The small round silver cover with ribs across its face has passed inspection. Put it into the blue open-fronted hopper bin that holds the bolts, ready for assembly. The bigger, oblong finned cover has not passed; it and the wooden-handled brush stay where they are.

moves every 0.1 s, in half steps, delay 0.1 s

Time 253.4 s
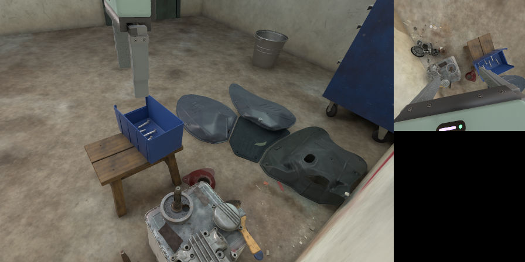C542 R474556344498600498454501589110e464475399

hold
B502497506
B507489521
B514479539
B519472551
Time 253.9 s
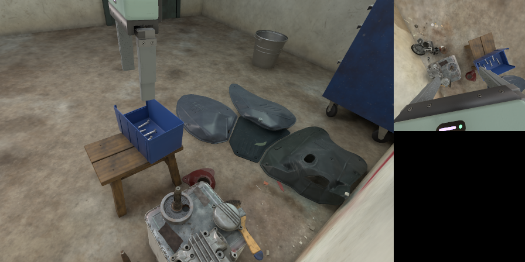C542 R478556341498600498451501587110e465475396

B520470554
B517474547
B511483532
hold
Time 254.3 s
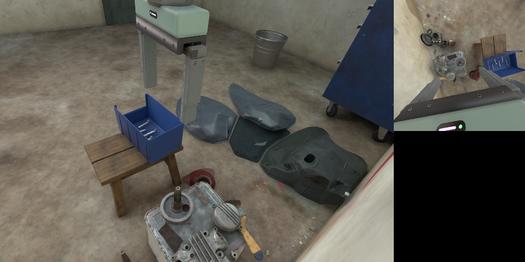C542 R494556326498600497438501579110e473475380

hold
hold
hold
hold
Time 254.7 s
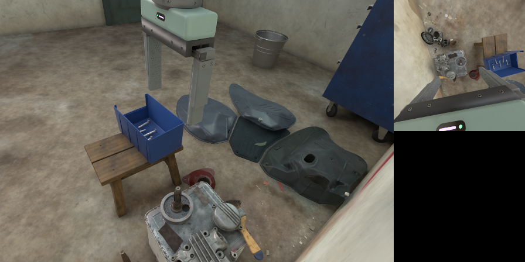C542 R495556326498600498437501578110e474475378

hold
R508508501496496502500
R518516502490490505500
R530524507483482509500
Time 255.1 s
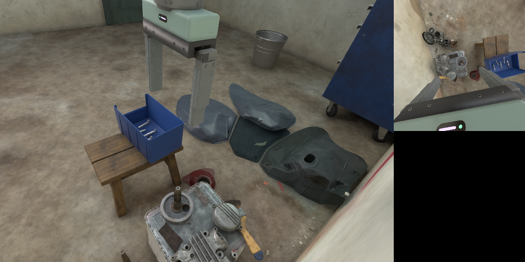C542 R496557326498600495436502577110e475475379

R535530509479478510500
R540534507477476512500
R542532506475476512500
R542532506475476510500
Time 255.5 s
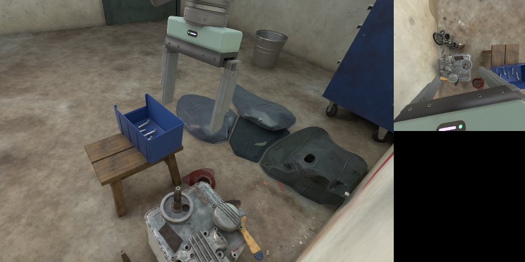C542 R504563328491597480424507565110e478479385

R540532507475476510500
R542532506475476510500
R544530506477476510500
R544530506477476510500
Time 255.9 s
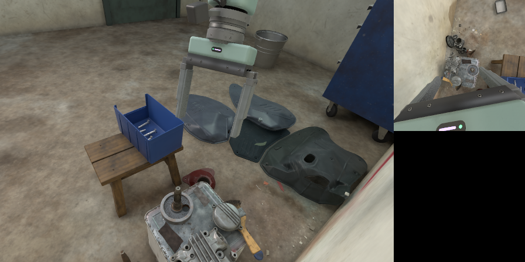C542 R513570329489591461413511549110e481485392

R542530506475476512500
R541530508475476512500
R541530508475476512500
R544530504475478510500
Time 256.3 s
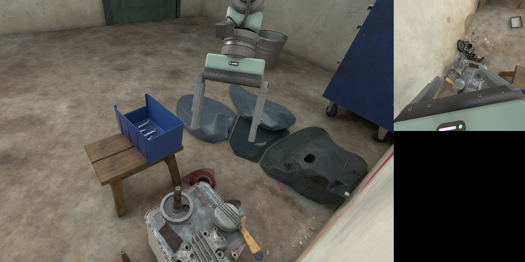C542 R522577330490582444405510531110e485493398

R546528506477478510500
R545528508477476510500
R543528508477476512500
R540524507479478510500
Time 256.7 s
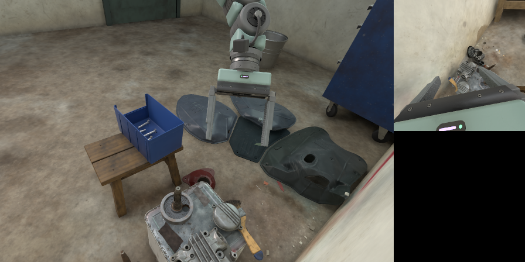C542 R531583332495570429401506513110e491502405

R534520505481482508500
R526514504486486505500
R518510506492492503500
R508504503496496502500
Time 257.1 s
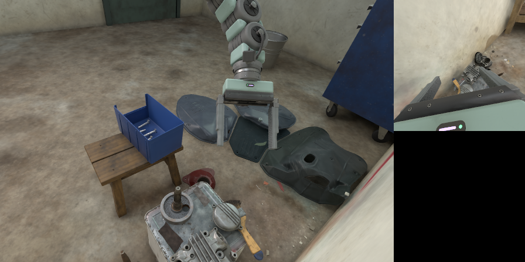C542 R538587333501561421400502500110e497508410

hold
hold
hold
hold
hold
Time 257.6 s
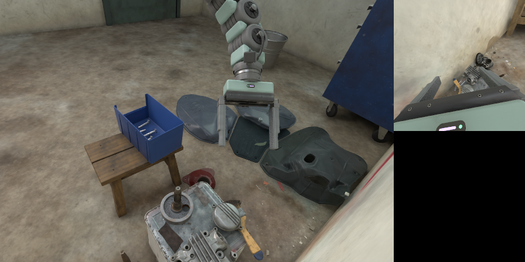C542 R538588333501560420400501499110e498509411

R500504500
R500510500e500510500
R500520500e500522500
R498532500e498534500
R498542500e500542500
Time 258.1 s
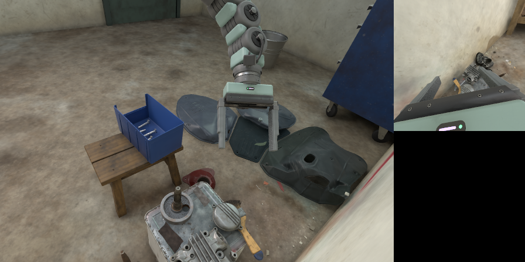C542 R538590333501560420400501499110e498511411

R500550500e504546502
R500552500e508546503
R502544500e504542500
R502538500e500540500
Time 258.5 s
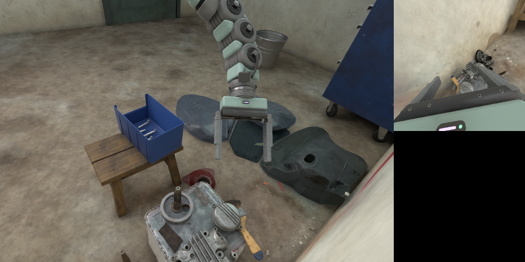C542 R538600333501560420400501499110e499521411

R502540500e500540500
R500540500e500540500
R502540500e500540500
R500538500e498540500
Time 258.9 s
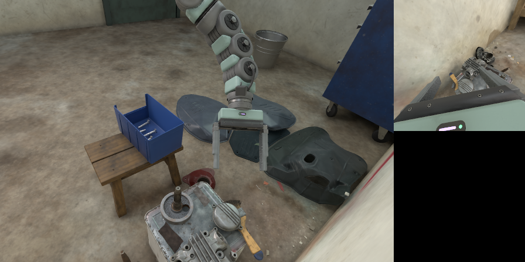C542 R538609333501560420400501499110e499529411

R500540500e500540500
R500540500e500540500
R500540500e500540500
R502540500e500540500
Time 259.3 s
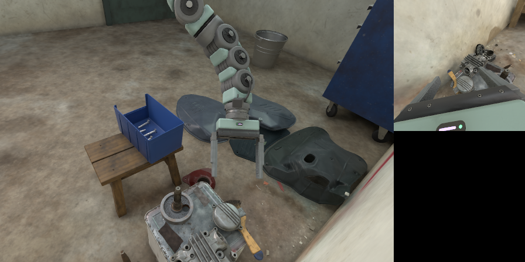C542 R538618333501560420400501499110e499538411

R500540500e500540500
R500538500e498540500
R500540500e498540500
R500542500e500542500
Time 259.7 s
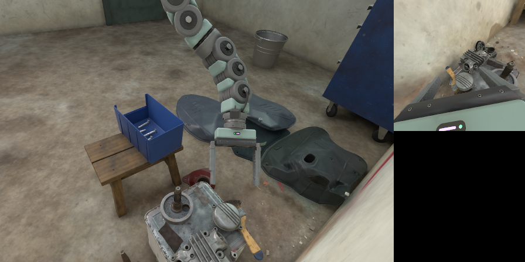C542 R538626333501560420400501499110e499547411

R500542500e500542500
R500536500e496538498
R500526500e490534497
R500514500e492522499
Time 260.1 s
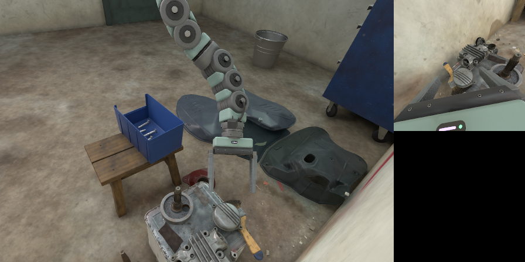C542 R538635333501560420400501499110e499555411

hold
R498502500
hold
hold
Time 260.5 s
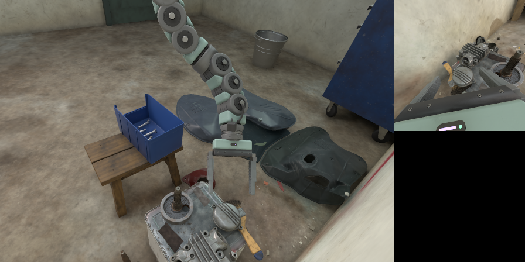C542 R538636333501560420400501499110e497558411

R499512492502500502492
R498522482504500502488
R496528474506500501500
R498534472506500499483
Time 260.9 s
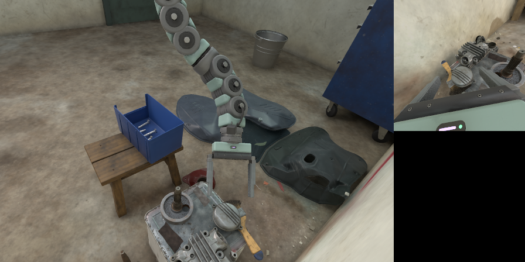C542 R538639331500561421400500499110e499558410

R499538470506500501500
R498538472
R498536478
R497534484502500500500
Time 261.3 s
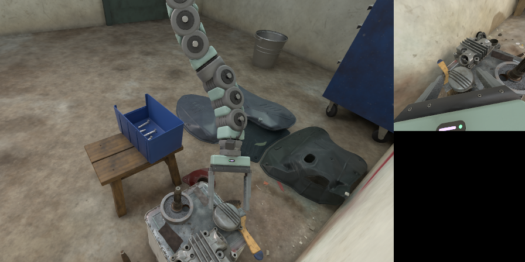C542 R537646325501563423400500499093e506560406

R497526490
R503518494
R500512498
R498508500
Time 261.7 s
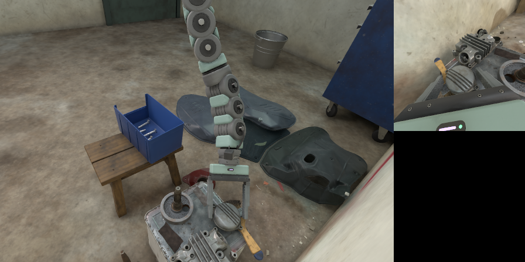C542 R537652322501564423400500499093e515561405

hold
hold
hold
R502504502502500500460
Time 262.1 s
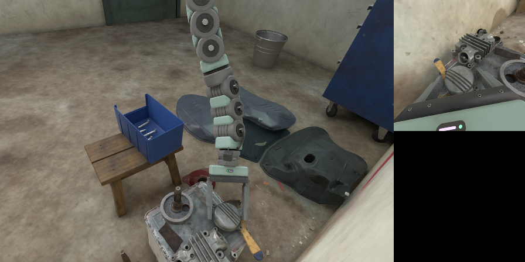C542 R537652322501564423400500499093e516561405

R502504502502500502460
R502504502502500502460
hold
hold
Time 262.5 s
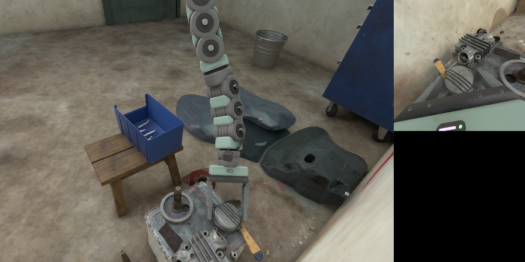C542 R537652322501564423400501500093e516561405

R500504504502498502460
R500504504502500502490
R500504504502500502490
R500498502500500502490
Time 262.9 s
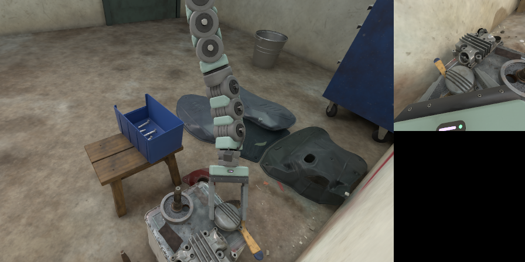C542 R537652322501564423400501499084e515561405

R500490502
R500472500
R500450498
R496434500
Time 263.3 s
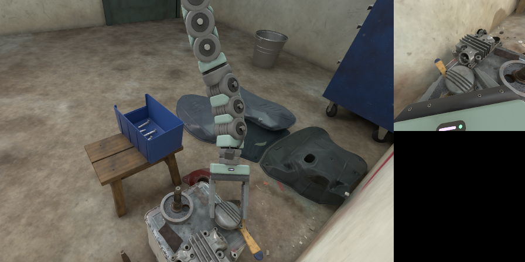C542 R537650322500564423400500500084e512560405

R494424505e429468488
R491418511
R482414523
R469412537
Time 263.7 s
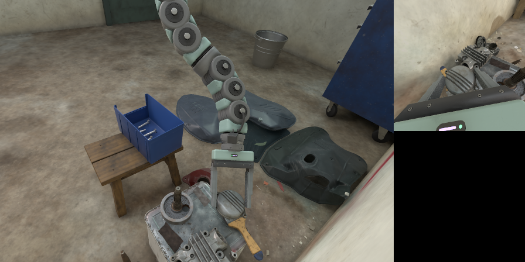C542 R536634323500565424400500499084e497554402

R451426558
R440444571
R435464581
R430482584
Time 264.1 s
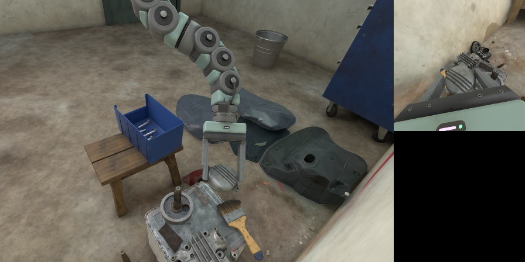C542 R527618334501565424400500499084e480544405

R428494586
R428498586500500500500e429492560
R435500579e435496559
R442500571e443498557
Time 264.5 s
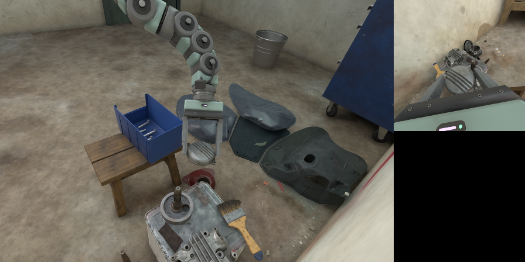C542 R512616353501564423400500499084e465541416

R455498552
R465498535
R480500518
hold
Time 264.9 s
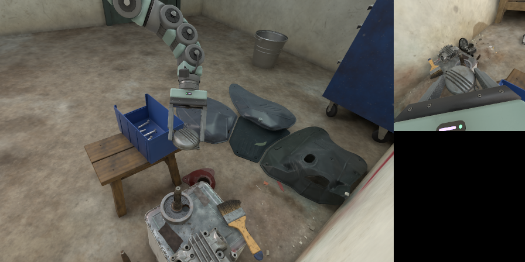C542 R502616365501564423400500499084e455540426

hold
hold
B496499504
B489495514
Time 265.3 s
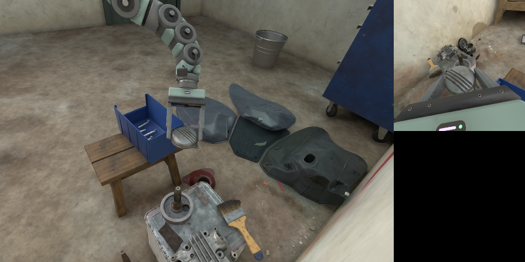C542 R502616365501564423400500499084e454540428

B481491526
B473487538
B465483548
B459479557
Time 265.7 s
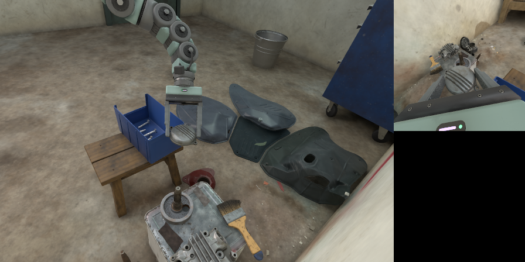C542 R500616369506564424400500492084e448540428

B454476565
B450473570
B447472574
B445471576
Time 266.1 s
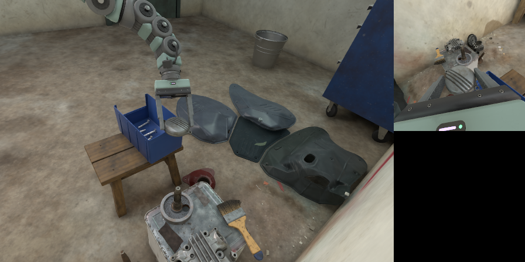C542 R495616379521564426404500473084e432540427

B445471577
B447472575
B450474571
B454476565
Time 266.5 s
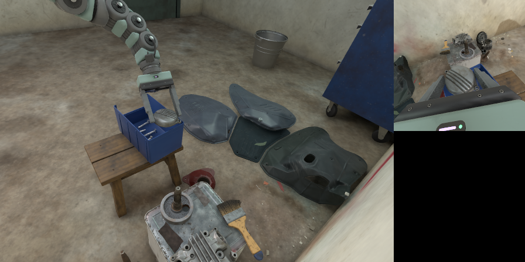C542 R485616390537564433413500451084e413540421

B459478558
B465482549
B472486539
B479490528
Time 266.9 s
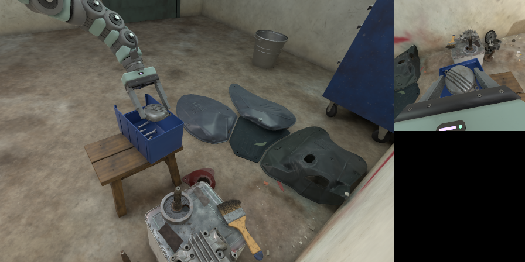C542 R476616395549564441423500436084e400540414

B488494517
hold
hold
hold
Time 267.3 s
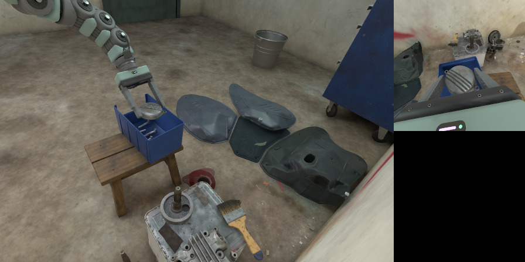C542 R473616397552564444427500432084e396540411

hold
hold
hold
hold
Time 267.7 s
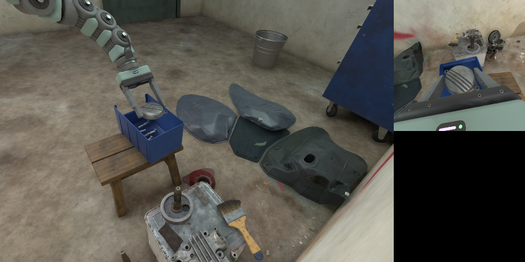C542 R474616397552564444427500432084e396540411

R500516498
R501536494
R505558494
R508572497
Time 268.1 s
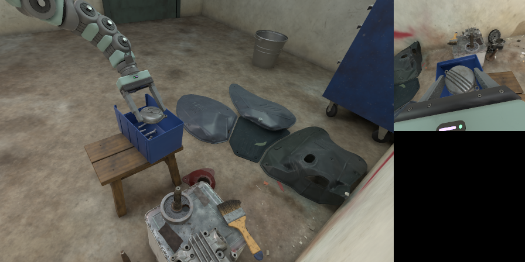C542 R474621396552564444427500432084e396542412

R505580494
R502580496
R500570498
R500558500
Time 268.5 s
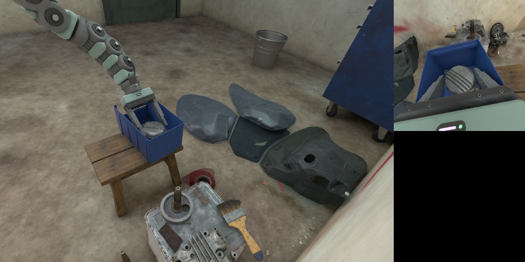C542 R475638395553564444427500432084e400552419

R500544500
R498530500
R500516500
R500510500
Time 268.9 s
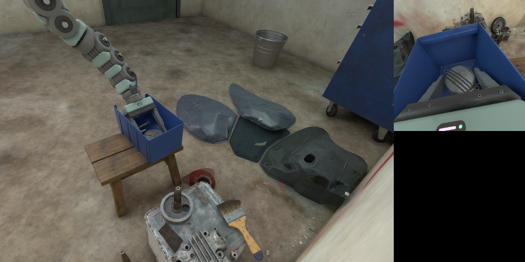C542 R475647395552564444427500432084e403557423

hold
hold
R498504498500500500510
hold
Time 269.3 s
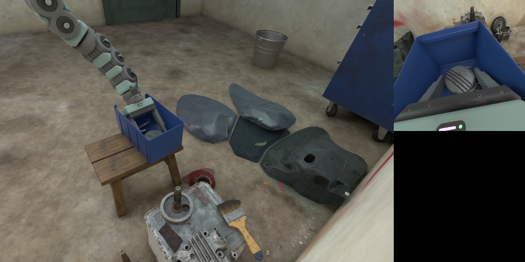C542 R475647395552564444427500432084e404557424

hold
hold
R500498500
R500486502
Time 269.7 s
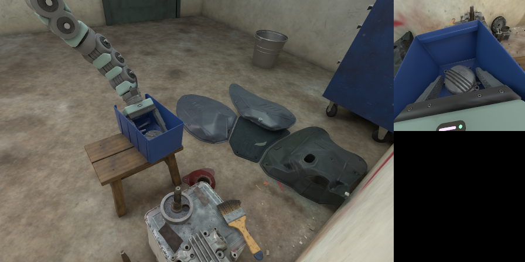C542 R475648395552564444427500432094e404558424

R500472500
R498450498
R500432500
R496420504500500500500
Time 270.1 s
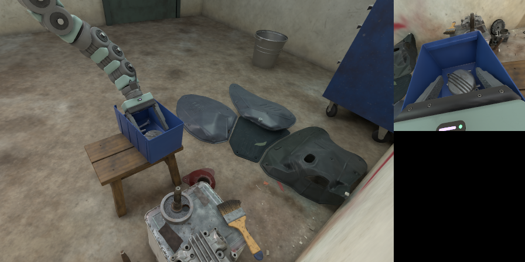C542 R475640395552564444427500432094e401554421

R495410506500500500504
R491406511
R487410515498500498516
R480424524
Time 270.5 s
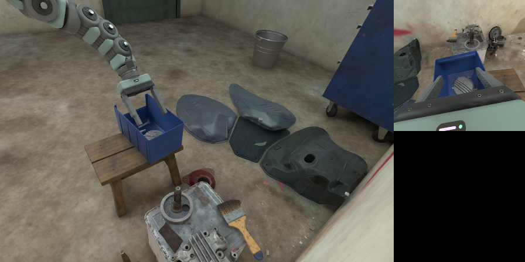C542 R473621397552565445427500432094e397544413

R477440530
R478460526
R480476518
R489490509
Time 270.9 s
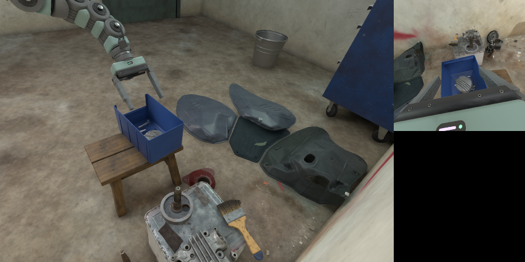C542 R468610403552565444427500432110e387539418

hold
hold
hold
hold
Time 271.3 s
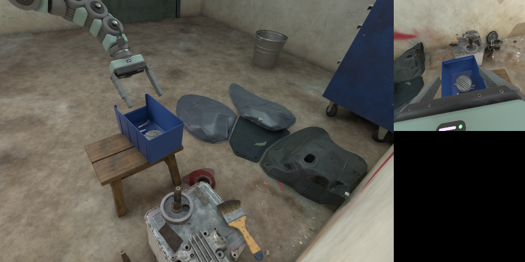C542 R467609403552564444427500432110e384538423

hold
hold
hold
hold
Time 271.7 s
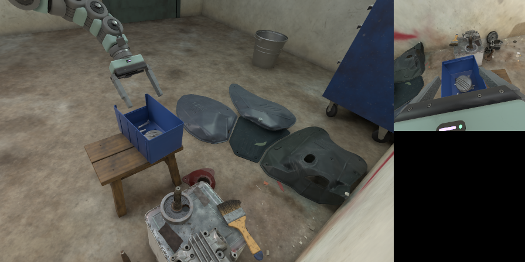C542 R467609403552564444427500432110e384538423

hold
hold
hold
hold
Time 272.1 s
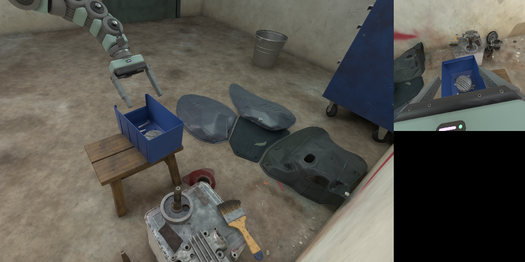C542 R467609403552564444427500432110e384538423

done
